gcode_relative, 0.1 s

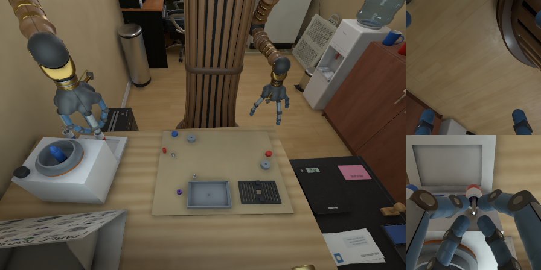R 556 -487 969, 0 0 -100, 74 67 0, 23, tips 0 -21 179, 22 0 178, 0 22 178, -21 0 178. L 201 322 752, 0 11 -99, 20 -97 -10, 195, tips 0 110 179, 110 0 179, 0 -110 179, -110 0 179. Base. Camera 1036 -111 1492, -65 4 -76, 1 100 4

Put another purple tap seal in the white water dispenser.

T1 G91 G1 X4.5 Y8.7 Z13.8 A0.0 B0.0 C0.0 S23.7
